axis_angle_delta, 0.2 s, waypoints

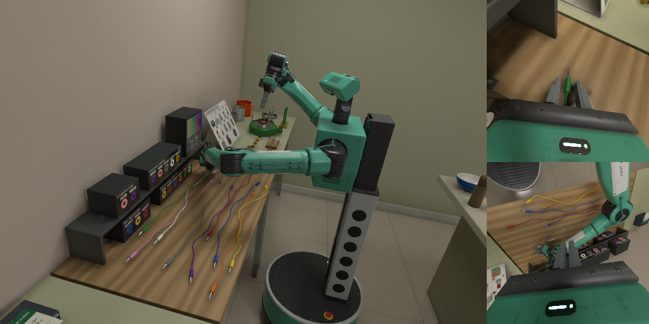R 410 91 453, 15 34 -93, 0 94 35, 5. L 696 -42 23, 21 -68 -70, -95 -30 0, 28. Base. Camera 173 1435 785, 20 -89 -42, -96 -25 8

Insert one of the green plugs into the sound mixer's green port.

right position: 0.0 0.0 0.0; gripper: 0.8
left position: 0.0 0.0 -0.4
base: 0.0 0.0 0.0
